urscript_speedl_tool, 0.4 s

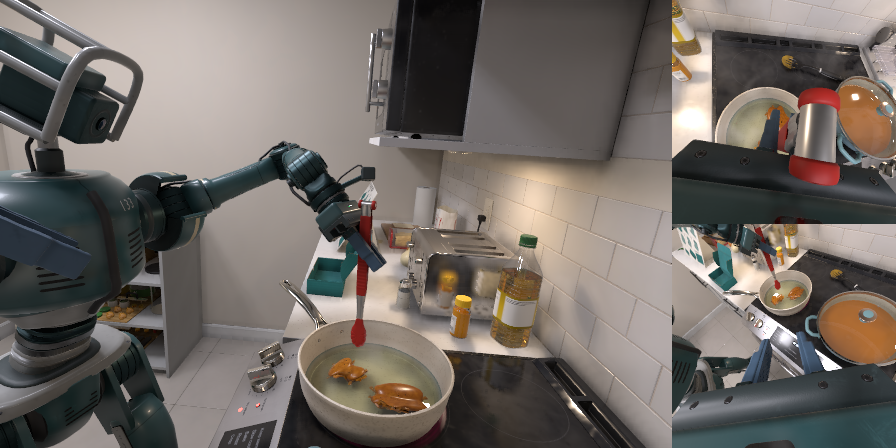R -211 100 259, 55 61 57, 72 -1 -69, 36. L 84 205 573, 64 69 -34, -39 -9 -92, 13. Base. Camera 470, 1 24 97, 100 -6 0

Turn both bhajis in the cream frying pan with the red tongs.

speedl(in_tool([0.000, 0.000, 0.000, 0.00, 0.00, 0.00]), a=5) # right
rq_move(172) # right
speedl(in_tool([0.000, 0.000, 0.000, 0.00, 0.00, 0.00]), a=5) # left
rq_move(235) # left
set_base([0.000, 0.000, 0.000])
